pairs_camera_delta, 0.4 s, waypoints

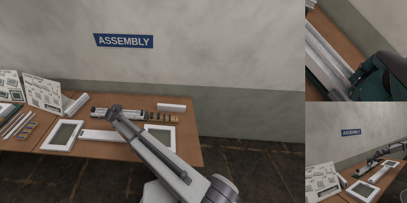R -289 95 977, 0 52 86, -14 -85 51, 3, tips 15 38 122, 24 59 122, 6 54 123, -8 29 68, -17 30 60. Base. Head 5 48. Camera 873, 0 -67 -74

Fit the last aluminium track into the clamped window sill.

position x=-2 y=-1 z=+3 rotation rx=-6.0 ry=-0.5 rz=+0.4 grip=-3 thumb thumb_x=-1 thumb_y=+5 thumb_z=-2 index index_x=+0 index_y=-1 index_z=+0 middle middle_x=+0 middle_y=-4 middle_z=-2 ring ring_x=+0 ring_y=+0 ring_z=-2 little little_x=+1 little_y=+0 little_z=+1 | base forward=+0 left=+0 turn_left=+0.0
